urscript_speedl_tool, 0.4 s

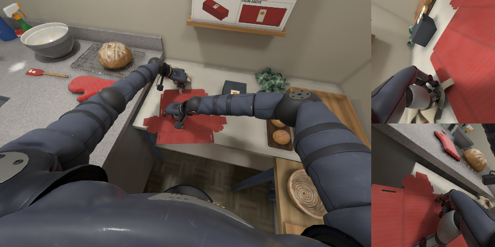R -66 622 388, -5 100 4, -85 -7 52, 74, tips 23 -15 120, 16 104 124, 6 43 75, -10 40 66, -22 39 60. L -27 612 632, 6 92 38, -100 5 3, 0, tips 23 -45 122, 29 -59 127, 5 -38 118, -10 -43 56, -22 -42 51. Base. Camera 636, 0 86 51, 100 0 0

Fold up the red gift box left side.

speedl(in_tool([0.000, 0.000, 0.000, 0.00, 0.00, 0.00]), a=5) # right
rq_move(100) # right
set_thumb([-0.004, 0.001, -0.002]) # right
set_index([0.000, 0.000, 0.000]) # right
set_middle([0.000, 0.000, 0.000]) # right
set_ring([0.000, 0.000, 0.000]) # right
set_little([0.000, 0.000, 0.000]) # right
speedl(in_tool([-0.005, 0.040, 0.001, 0.01, 0.00, 0.05]), a=5) # left
rq_move(254) # left
set_thumb([0.000, 0.000, 0.000]) # left
set_index([0.000, 0.000, 0.000]) # left
set_middle([0.000, 0.003, -0.002]) # left
set_ring([0.000, 0.000, 0.000]) # left
set_little([0.000, 0.000, 0.000]) # left
set_base([0.000, 0.000, 0.000])
